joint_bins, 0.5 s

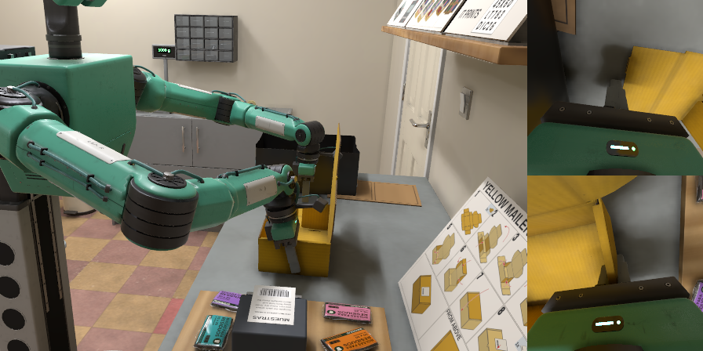R joints 78 28 -95 99 63 -77 74, 611 -77 23, 26 1 -97, 1 -100 0, 9. L joints 63 54 -71 93 74 -88 37, 605 355 23, -1 0 -100, 0 -100 0, 0. Torso joints 661. Base. Camera 672 -1046 565, -13 94 -32, 99 15 2

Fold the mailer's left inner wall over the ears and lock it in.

128 128 128 127 128 128 127 1 124 123 127 126 124 131 131 0 128 128 128 128
